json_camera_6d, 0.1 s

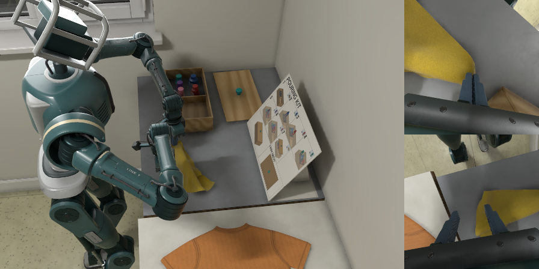R -141 138 1668, -2 69 72, -11 -72 69, 50. L -113 29 1887, -1 70 72, -46 -64 61, 2. Base. Camera 1421, 1 -69 -72
{"right": {"position": [-0.141, 0.138, 1.668], "rotation": [-0.993, 0.067, -0.093, -0.113, -0.718, 0.687], "gripper": 0.050}, "left": {"position": [-0.113, 0.029, 1.887], "rotation": [-0.889, 0.323, -0.325, -0.458, -0.642, 0.615], "gripper": 0.002}, "base": [0.000, 0.000, 0.000]}

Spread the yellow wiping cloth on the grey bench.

{"right": {"position": [-0.141, 0.138, 1.669], "rotation": [-0.993, 0.067, -0.094, -0.113, -0.718, 0.686], "gripper": 0.050}, "left": {"position": [-0.113, 0.028, 1.888], "rotation": [-0.888, 0.324, -0.325, -0.459, -0.642, 0.614], "gripper": 0.004}, "base": [0.000, 0.000, 0.000]}
